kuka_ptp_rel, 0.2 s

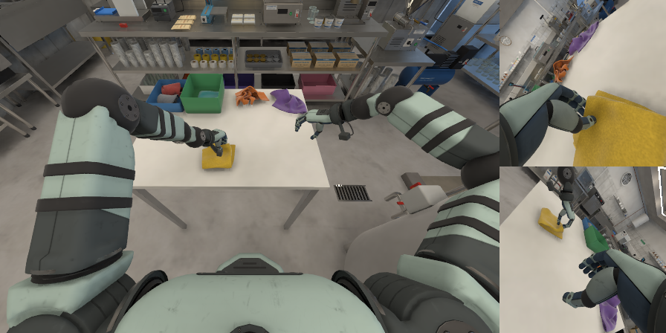R joints 105 53 76 85 42 -26 -102, 579 -209 964, 9 15 -98, 52 84 18, 50, tips 13 8 104, 18 70 105, 3 71 105, -11 71 102. L joints 120 4 6 90 -12 11 -25, 616 121 845, 11 -6 -99, -90 41 -13, 12, tips 13 -26 105, 17 -52 105, 3 -49 105, -11 -48 103. Torso joints 692. Base. Head 0 56. Camera 126 -1 1413, 56 0 -83, 0 -100 0

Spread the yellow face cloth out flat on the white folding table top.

L: PTP_REL {A1 0.09, A2 -0.52, A3 0.10, A4 -0.48, A5 0.74, A6 -0.96, A7 0.56}
L: GRIP(3.2)
L: SET_thumb({thumb_x 0.1, thumb_y -2.7, thumb_z 0.0})
L: SET_index({index_x 0.0, index_y 2.3, index_z 0.0})
L: SET_middle({middle_x 0.0, middle_y 3.0, middle_z 0.1})
L: SET_ring({ring_x 0.0, ring_y 3.6, ring_z 0.1})
